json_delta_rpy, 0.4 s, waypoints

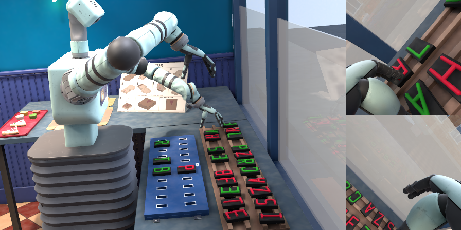R 440 -176 427, 0 0 -100, 100 0 0, 81, tips 13 -10 103, 18 89 104, 3 90 105. L 522 345 57, 0 0 -100, -100 8 0, 81, tips 13 9 104, 18 -88 105, 3 -88 105. Base. Camera 349 -1604 743, 0 95 -30, 100 -2 -8

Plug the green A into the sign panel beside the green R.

{"right": {"position": {"x": 0.3, "y": 0.0, "z": -0.1}, "rotation": {"roll": 0.1, "pitch": 0.0, "yaw": 0.0}}, "left": {"position": {"x": -0.1, "y": 0.0, "z": -26.7}, "rotation": {"roll": 0.0, "pitch": 0.5, "yaw": -0.8}, "thumb": {"thumb_x": 0.1, "thumb_y": -0.8, "thumb_z": 0.3}, "index": {"index_x": 0.0, "index_y": 0.0, "index_z": 0.2}, "middle": {"middle_x": 0.0, "middle_y": -0.2, "middle_z": 0.0}}, "base": {"forward": -0.2, "left": 0.1, "turn_left": 0.0}}
